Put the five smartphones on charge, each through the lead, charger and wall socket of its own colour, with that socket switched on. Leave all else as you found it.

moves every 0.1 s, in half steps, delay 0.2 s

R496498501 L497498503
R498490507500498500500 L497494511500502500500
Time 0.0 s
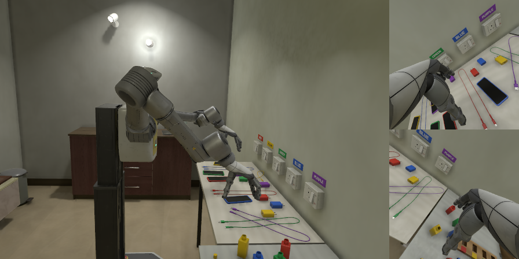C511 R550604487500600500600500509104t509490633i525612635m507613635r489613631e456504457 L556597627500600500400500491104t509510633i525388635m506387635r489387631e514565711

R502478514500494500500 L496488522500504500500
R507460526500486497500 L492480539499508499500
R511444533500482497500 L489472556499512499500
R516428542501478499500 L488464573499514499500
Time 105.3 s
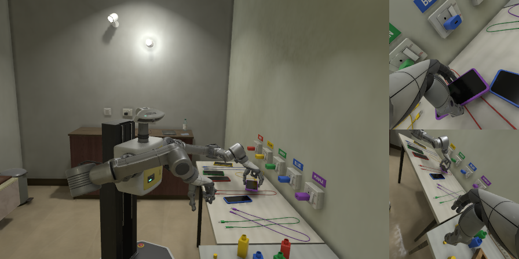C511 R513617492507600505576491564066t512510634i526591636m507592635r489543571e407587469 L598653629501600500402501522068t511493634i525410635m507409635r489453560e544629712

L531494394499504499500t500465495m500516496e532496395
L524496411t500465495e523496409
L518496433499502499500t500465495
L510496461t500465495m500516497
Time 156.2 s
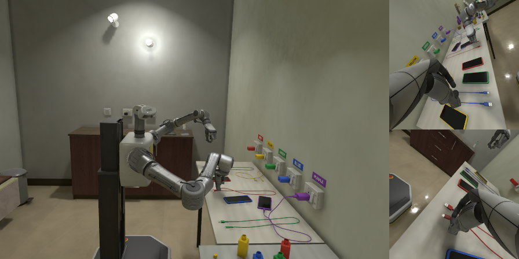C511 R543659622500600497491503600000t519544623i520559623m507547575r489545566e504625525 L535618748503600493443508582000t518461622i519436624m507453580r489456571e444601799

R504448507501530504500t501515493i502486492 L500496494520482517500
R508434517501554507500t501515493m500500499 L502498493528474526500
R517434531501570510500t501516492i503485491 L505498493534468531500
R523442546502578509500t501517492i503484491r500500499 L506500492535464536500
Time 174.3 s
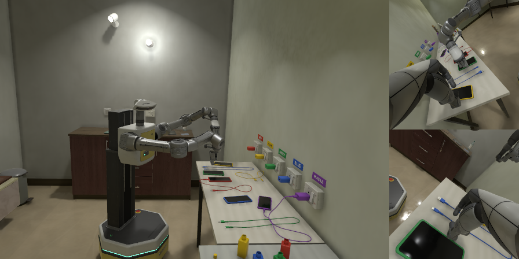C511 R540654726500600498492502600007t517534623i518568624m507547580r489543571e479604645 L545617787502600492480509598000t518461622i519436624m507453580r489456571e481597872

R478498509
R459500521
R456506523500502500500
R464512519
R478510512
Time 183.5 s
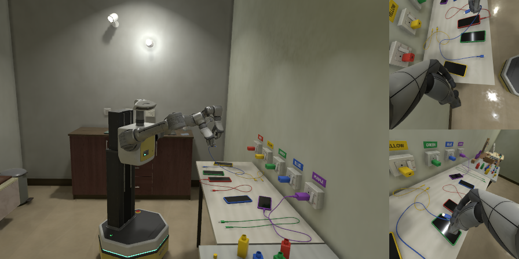C511 R538618718526595519533509406000t519545623i520560624m507548568r488547560e473563656 L545617787468588535444453568000t518461622i519436624m507453580r489456571e501593853

Rt505533478
Rt505533478 B501500499
Rt505533478 B505498490
Rt505533478 B514494476
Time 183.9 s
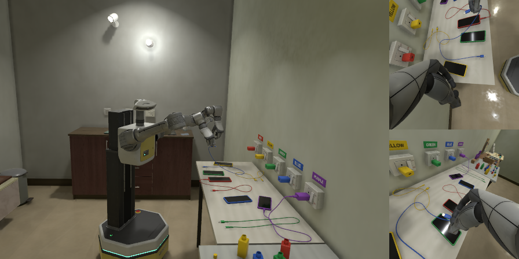C511 R538618718526595518533509406000t519545623i520560624m507548568r488547560e473563656 L545617787469588535444453568000t518461622i519436624m507453580r489456571e501593853

Rt505533478 B523490460
Rt505533478 B531487446
Rt505533478i507469474 B536484436
Rt505533478 B539483431
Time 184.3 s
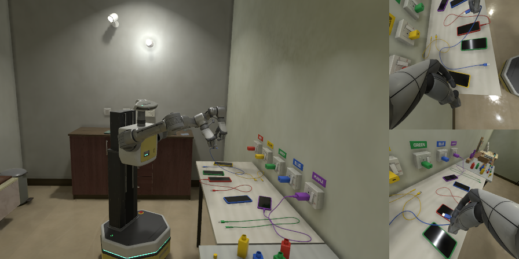C511 R541618695528595515523509403000t519545623i520560624m507548568r488547560e470564640 L556617763472588538452453574000t518461622i519436624m507453580r489456571e519593833

Rt505533478 B539482430
Rt505533478 B537483432
Rt505533478 B533485440
Rt505533479 B527488451
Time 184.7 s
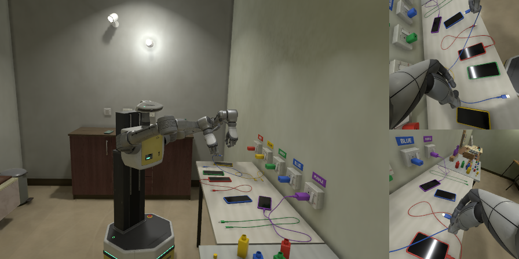C511 R541618652531595510503509400000t519545623i520560623m507548568r488547560e460563613 L569617715481588543468453582000t518461622i519436624m507453580r489456571e547592792

Rt505533479 B520492465
Rt505533479 B510496481
Rt505533479
Rt505533479
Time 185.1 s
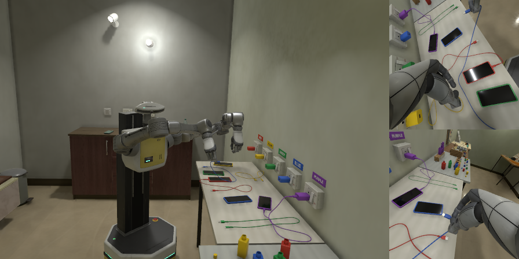C511 R537618629532595507492510401000t519545623i520560624m507548568r488547560e452563599 L572617689486588545477453585000t518461622i519436624m507453580r489456571e558592769

Rt505532479
Rt505532479
Rt505533479
Rt505533479
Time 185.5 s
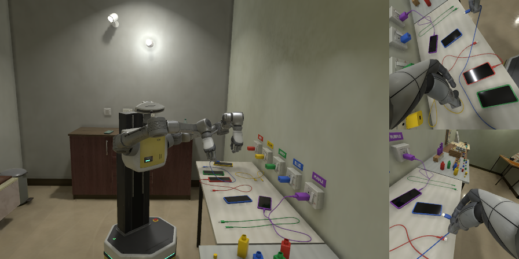C511 R537618630531595506492509401000t519545623i520560624m507548568r488547560e452563600 L571617690486588545477453585000t518461622i519436624m507453580r489456571e558593768

Rt505532479
Rt505532479
Rt505532479
Rt505533479
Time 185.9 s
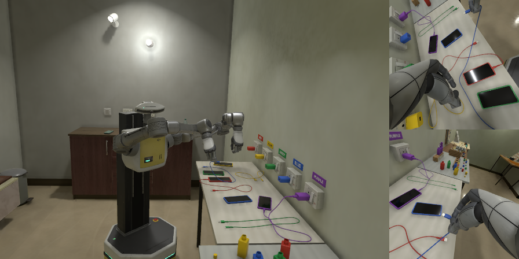C511 R537618630531595506492509401000t519545623i520560623m507548568r488547560e452563599 L571617690486588545477453585000t518461622i519436624m507453580r489456571e558593768

Rt505533479
R497502497t505532479 L497500497
R498516489t505532479 L500508482
R498534474t505532479 L503520459
R499556455t505532479 L511534431
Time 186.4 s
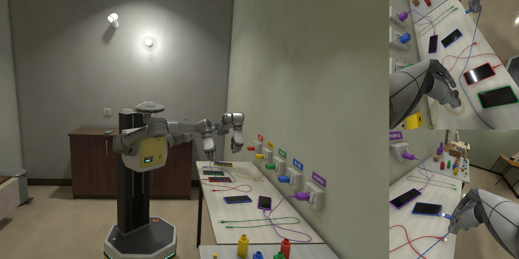C511 R537619629531595506492509401000t519545623i520560623m507548568r488547560e452564599 L571617688485588545477453585000t518461622i519436624m507453580r489456571e559593767

R500574441t505532479 L514546412
R502584434t505532479 L515552400
R502584434t505532479e492554467 L514554399
R502584436t505532479e489552470 L514554399
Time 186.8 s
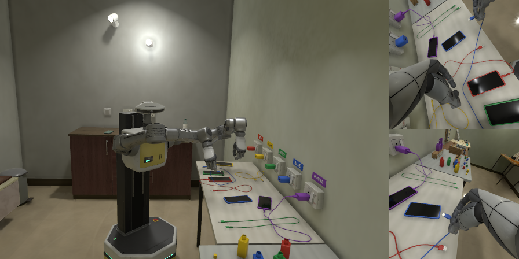C511 R538634618531595506492509401000t519545623i520560623m507548568r488547560e451574592 L575627671485588545478452585000t518461622i519436624m507453580r489456571e562599751

R502584439t505532479e491556473 L515554400
R500584443t505532479e491556475 L515554397
R500578452t505532479 L515554397
R499562469t505532479 L515554397
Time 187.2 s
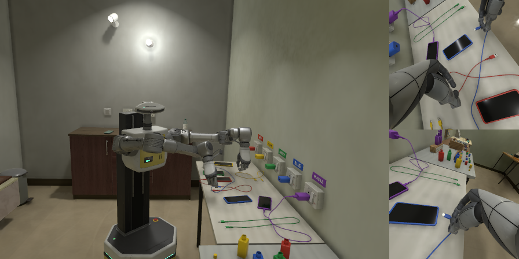C511 R539653605531595506492509401000t519545623i520560623m507548568r488547560e448585586 L579638650485588545478452585000t518461622i519436624m507453580r489456571e562606730

R497542484t505532479 L515554400
R497520494t505532479 L515552406
Rt505532479 L513544416
Rt505532479 L509534435497502497500
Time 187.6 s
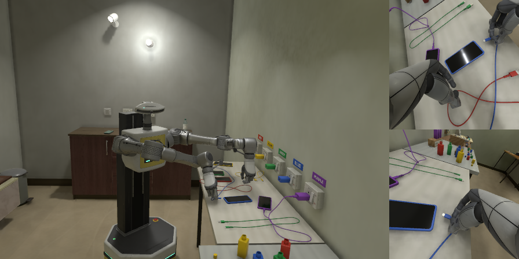C511 R539663600531595506492509401000t519545623i520560623m507548568r488547560e448591584 L583650628484588546478452585000t518461622i519436624m507453580r489456571e557610708

R496498501t505532479 L505522455
Rt505532479 L502510479
Rt505532479
Rt505532479
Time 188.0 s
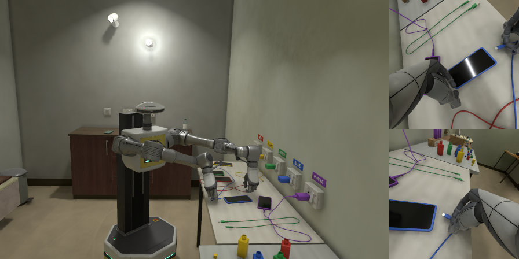C511 R539663600532595506492509401000t519545623i520560623m507548568r488547560e448591584 L584656618485588545478452585000t518461622i519436624m507453580r489456571e551610696

Rt505532479
Rt505532479
Rt505532479
R501502501501500499500t505532479 L497506500
R508508503503500500500t505532479 L497520500
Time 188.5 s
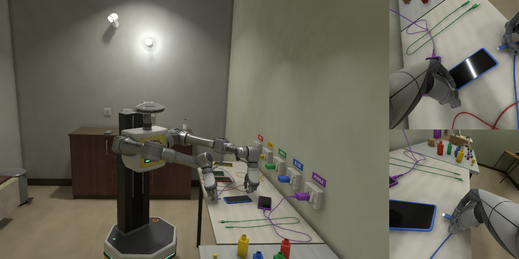C511 R539663600531595506492509401000t519545623i520560623m507548568r488547560e448592584 L585656618486588545478453586000t518461622i519436624m507453580r489456571e551611696

R511512503504498502500t505532479 L497528503
R511512506t505532479 L498526504
R510508505t505532479 L497524503
R507502505t505532479 L497524500
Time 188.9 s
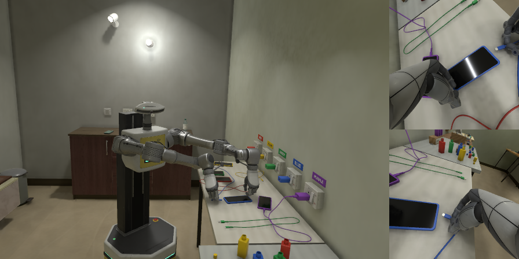C511 R541666600531595509493511401000t519545623i520560623m507548568r488547560e449594585 L585661618486588545478453585000t518461622i519436624m507453580r489456571e551614697

R506500503t505532479 L497524500
R507500502t505532479 L496528504i499498501
R507500502t505532479 L497530506
R503500506t505532479 Li499494503
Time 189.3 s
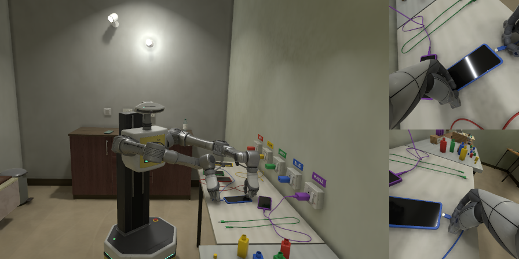C511 R543666601531595509493511401000t519545623i520560623m507548568r488547560e451594586 L585664617487589543477455586000t518461622i520442621m507453580r489456571e551615696

R501500504500492500500t505532479 L495526510506500503500i498491505
R503500500500482500500t505532479 Li498489506
R502498496500474500500t505532479e481494485 Li497488506
R502498493500468500500t505532479 Li497486506
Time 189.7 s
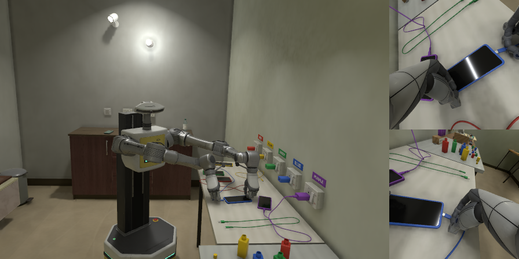C511 R543666601530595510498511401000t519545623i519560623m507548568r488547560e450595585 L585664617486590542477456587000t518461622i520444620m507453580r489456571e551616696

R506498492501468499500t505532479 Li497485507
R507500493503470500500t505532479 Li497484507
R506498495500478500500t505532479 Li497483507
R506498500500488500500t505532479 Li497482507
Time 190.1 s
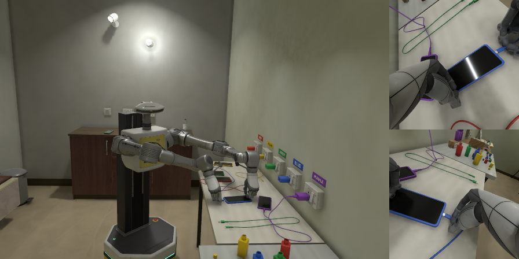C511 R544666600527595517520512403000t519545623i519560623m507548568r488547560e445594581 L585664617486590542477456587000t518461622i520443622m507453580r489456571e551616697

Rt505532479 Li496481507
R504500502t505532479
R504500502t505532479 Li496480506
Rt505532479i508469473 L497532508i496479506
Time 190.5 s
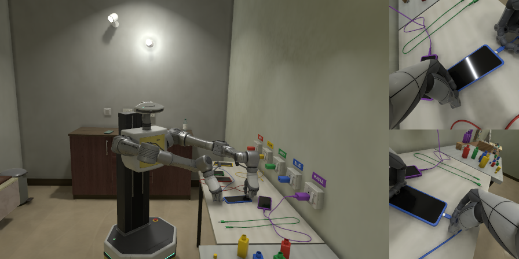C511 R544666600526595518525512404000t519545623i519560623m507548568r488547560e444594581 L585664617486590542477456587000t518461622i519442623m507453580r489456571e551616697

Rt505532479 L497540508i496478506e492512488
R507500502t505532479 L497542508i496477507e492512491
R510500502t505532479 L495542510i496475507e493512490
R514502504t505532479 Li495474507
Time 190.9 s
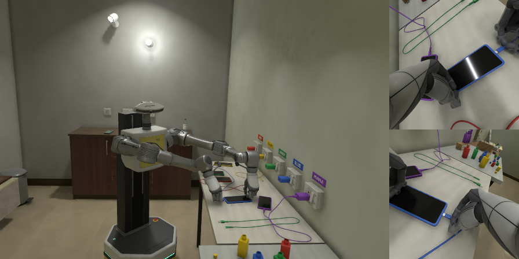C511 R544666600526595518525512404000t519545623i519560623m507548568r488547560e445594581 L585664617487590541477457587000t518461622i520443622m507453580r489456571e551616697

R518502505t505532480 Li495473508
R519502507t505532480i508469474 Li495472508
R521500505t505532480 Li495471508
R519500507t505533478i508470476 Li495470508
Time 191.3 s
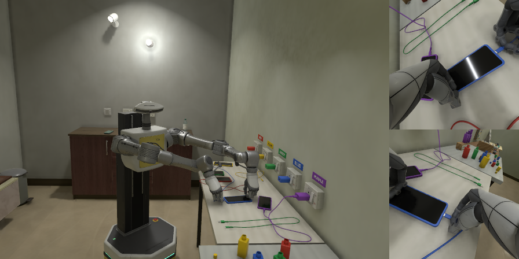C511 R545666600526595518525512404000t519545623i519560623m507548568r488547560e446595581 L585664617487590541477457587000t518461622i520443622m507453580r489456571e551615697

Rt505533478 L494542508i495469508
Rt505533478 Li495468508
Rt505533478 Li494467508
Rt505533478 Li494466508
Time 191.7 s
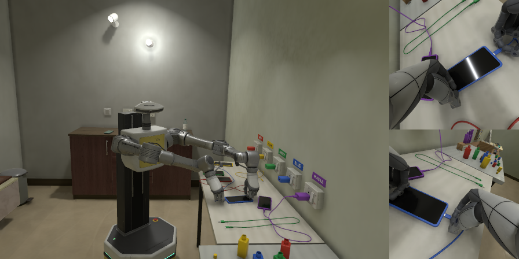C511 R546666600526595518525512404000t519545623i519560623m507548568r488547560e447595582 L585664617487590541477457587000t518461622i520442622m507453581r489456571e551615697

R511502503t505533478
R517502507500502500500t505533478 L495544510
R519502507t505533478
R521502505t505533478 Li495467508
R515502505t505533478
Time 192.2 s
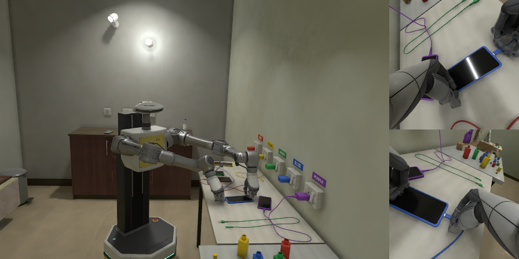C511 R547666601526595518524511404000t519545623i519560623m507548568r488547560e448595583 L585664617487590541477457587000t518461622i519441622m507453581r489456571e551615697

Rt505533478
R510502505t505533478
Rt505533478
Rt505533478
R512502505t505533478
R517502507t505533478
R519502507t505533478
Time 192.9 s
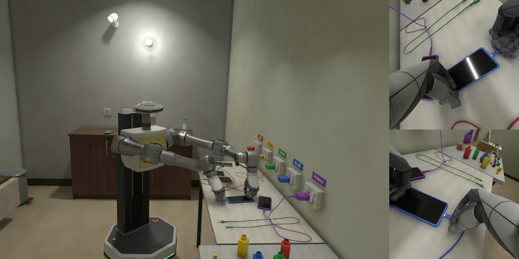C511 R548666601526595518524511404000t519545623i519560623m507548568r488547560e448596584 L585664617487590541477457587000t518461622i519441622m507453581r489456571e551615697

R519502507t505533478
Rt505533478
Rt505533478 L492546510
Rt505533478
Rt505533478
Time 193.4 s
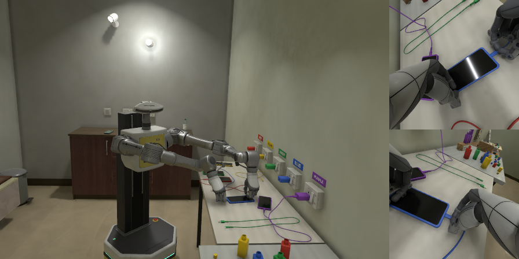C511 R549666601526595518524511404000t519545622i519560623m507548568r488547560e449596584 L585664617487590541477457587000t518461622i519441622m507453581r489456571e551615697

R504504502500500500500t505533478 L504504502500500500500
Rt505533478
R503502500t505533478
Rt505533478 Li496478504
Rt505533478 Li497480504
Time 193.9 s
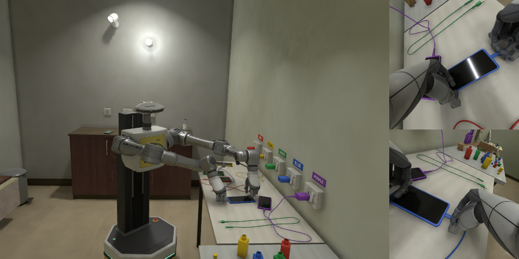C511 R550666601526595518524511404000t519545622i519560623m507548568r488547560e449596584 L586662616487591539476459588003t518461622i518431626m507453581r489456571e552615698

Rt502518491i504483490 L497518503t499505500i496477502
Rt500500501i500499500 Lt499506500i496476502
Rt500499500i500501500 Li496476502
hold
R500504500t500499499i500501499 Lt500501500i497479503
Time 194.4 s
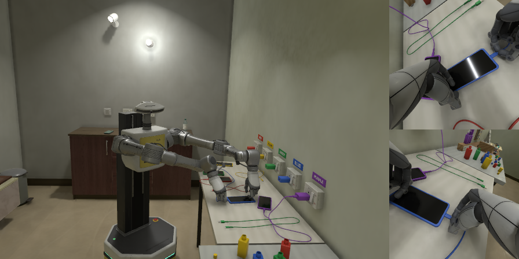C511 R550666601526595518524511404000t519545623i519560624m507548568r488547560e449595584 L586662616487591539476459588009t517466622i517428624m507453581r489456571e552615698

Rt500498500i500501500 Li497481503
Rt499494500i499505500m500500501r500500501
Rt498490500i498510501m500499506r500498505 Li497482504
Rm500498508r500499505 Li497482504
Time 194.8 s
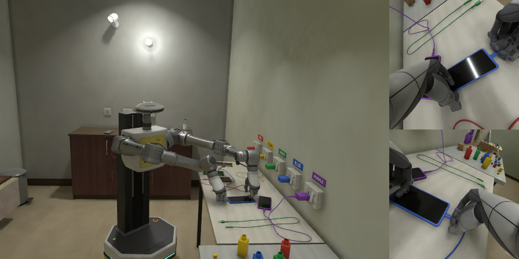C511 R550666601526595518524511404000t518543622i519562623m507548568r488547560e449596584 L586662616487591539476459588011t517467622i518427624m507453581r489456571e552615698

Ri499505501m499499508r500499506 Li497483504
Rm499500505r501499505 Li497484504
Ri500502501m500501503r501498505
R499502499m500500502 Li497485505
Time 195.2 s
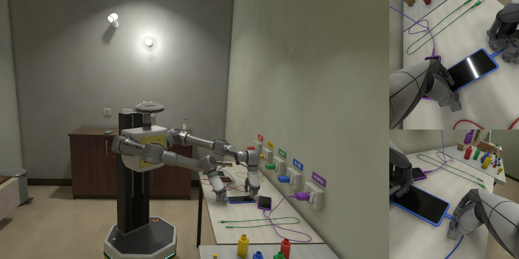C511 R550666601526595518524511404008t517534622i518569623m507546577r489545567e449596584 L586662616487591539476459588011t517468622i518428624m507453581r489456571e552615698

R496502498r500499502
Ri499503501m500500501 Li497486505
R496502498
R492496497 L497510503i498486505
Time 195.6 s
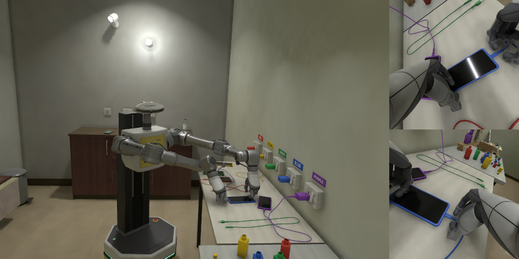C511 R549666601526595518524511404008t517534622i518570623m507547580r489543571e449595584 L586662616487591539476459588011t517468622i518428624m507453580r489456571e552615698

R488486495 L497498503i498487504
R481470493i500501501 L496478501
R471454489499496501500i500497500 L496452501501502501500i498490502
R451446479497486503500i501496500 L494444503493514498500i499499500
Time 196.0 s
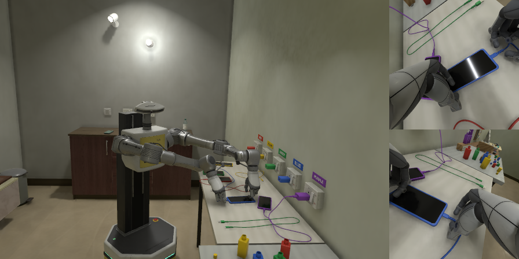C511 R547665600526595518524511404010t517534622i517572624m507547580r489543571e446594582 L586661616487591540476458588013t517468622i517424627m507453580r489456571e552613698

R428446471496472504500e424460458 L494458505480532496500i502511497
R408452461494458505500e398460450 L494480508468548497500i502513496
R400454455493452507500i500499499e384462452 L494494508459558499500
R395454452491448505500e370464458 L497498508459558502500
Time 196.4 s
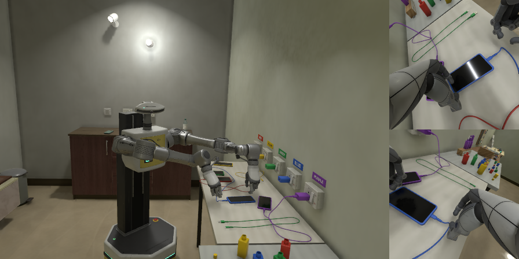C511 R536654595521596518537509408008t517533622i518569624m507547580r489543571e430585573 L586653616494594533490467594013t517468622i517424626m507453580r489456571e555612705

R392454452490448504500e366468468 L500498508467548505500i500502499
R390456453490448504500e364472478 L498498504478532506500
R390456453490448504500e366474489 L499500501490516504500i500501500
R390454453490448504500e367476499 L499500501496504501500
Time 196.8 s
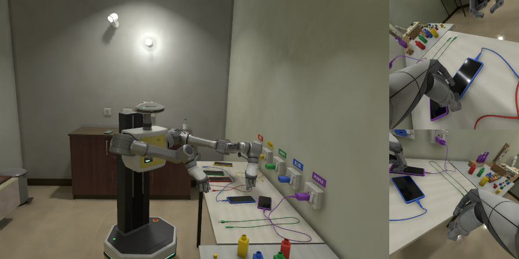C511 R513645585512598517568504427008t517533622i518568623m507547580r489543571e401577566 L586652617501600508527492596010t517468622i518430624m507453580r489456571e558617713

R390454453490448501500e369478510
R390454453490448498500e374480519
R390454453490448498500
R390452453490448498500
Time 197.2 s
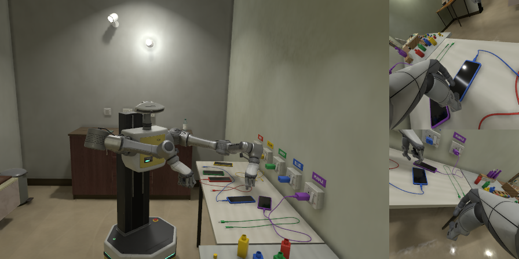C511 R490635574506599512590500457008t517533622i518568623m507547580r489543571e372572568 L586652616500600505531496595010t517468622i518430624m507453580r489456571e558618713

R390452453490448498500
R390452453492448497500
R392452455492448494500
R400456458492452494500
